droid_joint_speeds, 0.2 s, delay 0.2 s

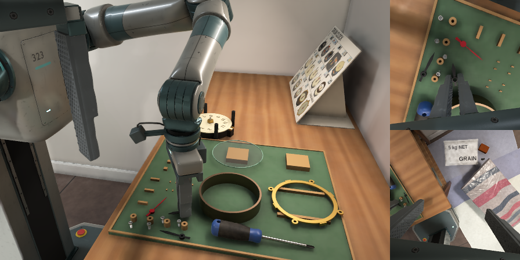R joints 151 71 -116 105 -63 116 -109, 427 -488 349, 0 0 -100, -58 -82 0, 128. L joints 104 -7 -110 93 -77 69 -58, 491 -162 27, 0 0 -100, -46 89 0, 12. Torso joints 618. Base. Camera 626 -665 508, -19 86 -48, 98 21 0

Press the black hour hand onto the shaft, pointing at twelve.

[0.00, -0.01, 0.00, 0.00, 0.00, 0.00, 0.00, 0.00, 0.32, 0.29, 0.08, 0.29, 0.24, 0.05, 0.91, 1.00, -0.001, 0.000, 0.000, 0.00]
